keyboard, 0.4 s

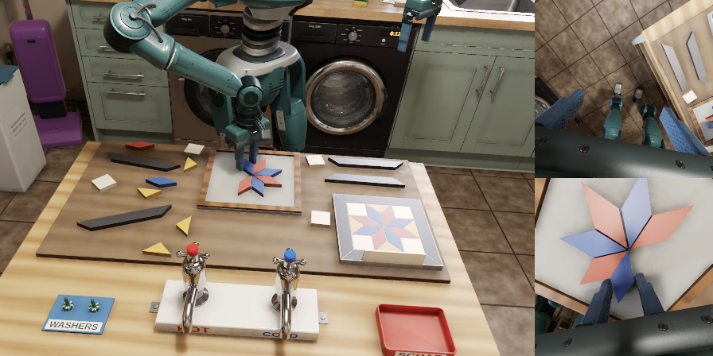R -17 707 975, -1 100 0, -73 0 -68, 35. L 423 436 1192, 0 100 0, -72 0 -69, 110. Base. Camera 1546, 3 61 79, 100 -5 0

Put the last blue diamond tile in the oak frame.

R> a12 r17 s3 q1 z6
